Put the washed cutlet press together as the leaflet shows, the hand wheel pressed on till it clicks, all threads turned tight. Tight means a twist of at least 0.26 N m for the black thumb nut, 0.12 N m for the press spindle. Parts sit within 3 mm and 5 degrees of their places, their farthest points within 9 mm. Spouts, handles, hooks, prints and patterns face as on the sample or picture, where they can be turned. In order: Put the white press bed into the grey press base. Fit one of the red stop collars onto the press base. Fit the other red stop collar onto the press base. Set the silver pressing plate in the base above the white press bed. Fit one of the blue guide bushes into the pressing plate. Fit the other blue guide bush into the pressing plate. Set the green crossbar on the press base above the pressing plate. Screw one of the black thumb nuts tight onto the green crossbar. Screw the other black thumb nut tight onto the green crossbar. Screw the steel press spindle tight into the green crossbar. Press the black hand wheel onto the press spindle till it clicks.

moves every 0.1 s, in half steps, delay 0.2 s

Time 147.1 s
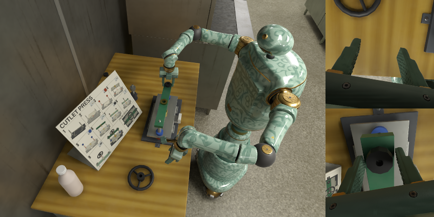C549 R515736504500600501600500498048e557677563 L514736379467594511528499596058e602684353

R500500500500394500500
R500498500500396500500
R502498500500396502500
R502500500500402502500
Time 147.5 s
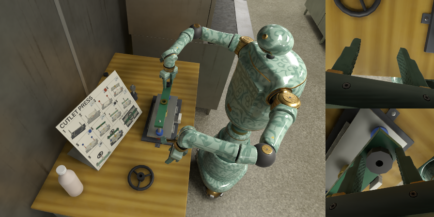C549 R515736504500600501566499575048e557674563 L514736379467594511528499596058e602684353

R502498500500410500500
R500498500500436500500
R500500500500472500500
hold
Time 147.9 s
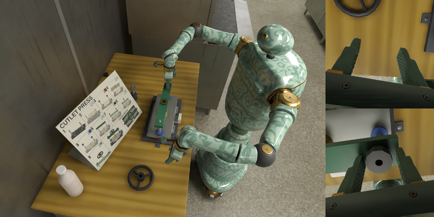C549 R515736504500600501509499600048e557672563 L514736379467594511528499596058e602684353

R502498500500500500500
R502498500500500500460
R502498500500500500460
R502500500500500500462
hold
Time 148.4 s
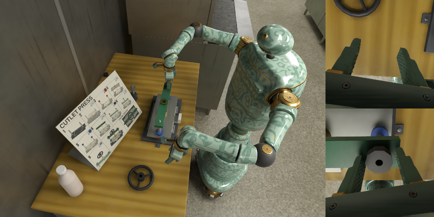C549 R515736504500600501496499600048e557671563 L514736379467594511528499596058e602684353

R502500500500518500500
R501500502500548500500
R500500502500580500500
R500500502500598500500
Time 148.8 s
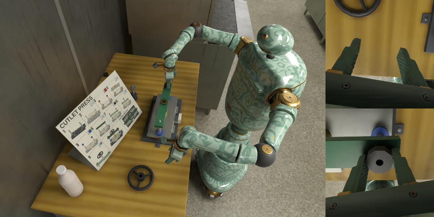C549 R515736504500600501499499600037e557672563 L514736379467594511528499596058e602684353

R501500502500604500500
R501500502500612500500
R501500502500612500500
R501500502498612500500
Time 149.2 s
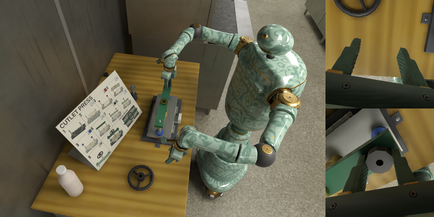C549 R515736504499600501558499582038e557674563 L514736379467594511528499596058e602684353

R501500502498604500500
R501500502500598498500
R502500500500572498500
R502500500500538500500
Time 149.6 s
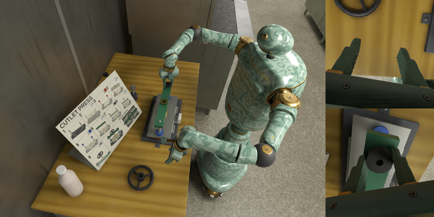C549 R515736504499600501598500519037e557677563 L514736379467594511528499596058e602684353

R502500500500514500500
R502500500
hold
R502500500500500500512
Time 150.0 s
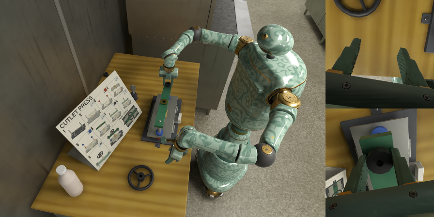C549 R515736504500600501599500487036e557678563 L514736379467594511528499596058e602684353

hold
hold
hold
R500498500500484500500
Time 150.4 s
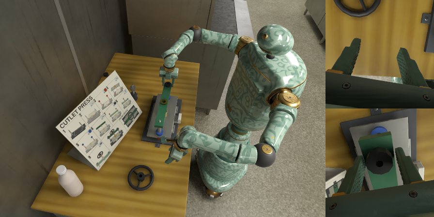C549 R515736504500600501599500487048e557678563 L514736379467594511528499596058e602684353

R500498500500456500500
R502498500500430500500
R502500500500412500500
R500500500500406502500
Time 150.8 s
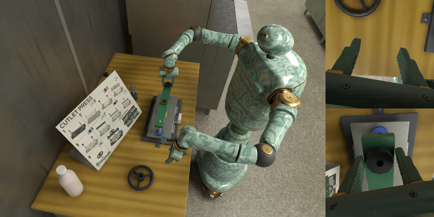C549 R515736504500600501600500508048e557677563 L514736379467594511528499596058e602684353

R500498500500404502500
R502498500500410500500
R502498500500416500500
R500500500500442500500
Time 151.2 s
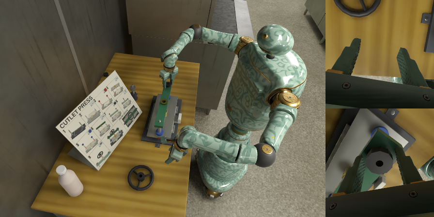C549 R515736504499600501572500570048e557675563 L514736379467594511528499596058e602684353

R502500500500472500500
hold
hold
R500498500500500500460
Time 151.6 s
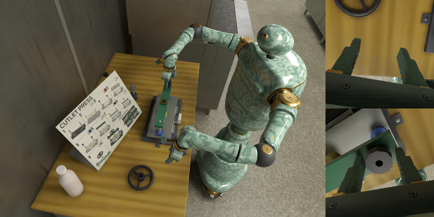C549 R515736504500600501543499590048e557673563 L514736379467594511528499596058e602684353

R500498500500500500460
R500500500500502500460
R502500500500502500490
R502500500500518500490
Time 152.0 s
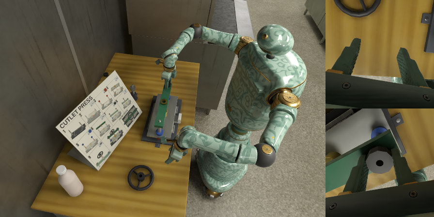C549 R515736504500600501543499590036e557673563 L514736379467594511528499596058e602684353

R502500500500548500490
R501500502500578500500
R501500502500600500500
R501500502500606500500
